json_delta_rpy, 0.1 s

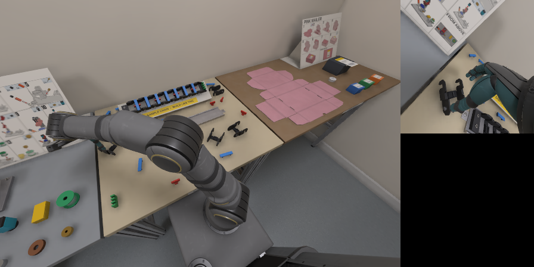R 477 317 916, -1 -4 -100, 100 -7 -1, 70, tips 12 -2 104, 18 80 105, 3 81 105. Base. Head -27 52. Camera 7 125 1375, 55 -29 -78, -46 -89 0

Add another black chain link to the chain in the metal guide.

{"arm": {"position": {"x": -0.5, "y": -0.7, "z": -0.5}, "rotation": {"roll": 0.4, "pitch": 0.0, "yaw": -7.4}}}
